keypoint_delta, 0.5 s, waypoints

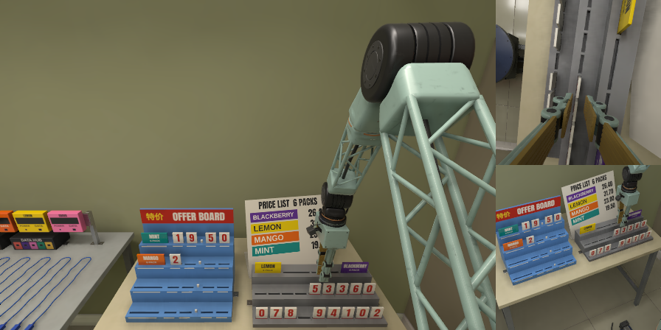R 291 694 680, -2 100 0, 0 0 100, 24. Base. Camera 858, 0 34 94, 100 0 0

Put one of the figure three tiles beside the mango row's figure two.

R530552498504500500504500500 B500500500
